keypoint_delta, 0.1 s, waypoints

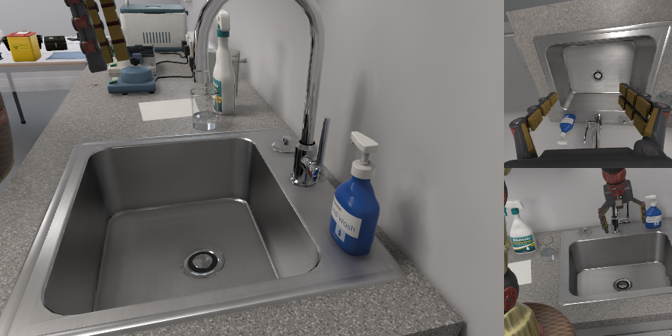R -201 114 504, 18 98 -9, -20 13 97, 124. Camera 524, 1 48 88, 100 -2 0

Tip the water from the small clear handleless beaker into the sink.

R507525580512497505518498497
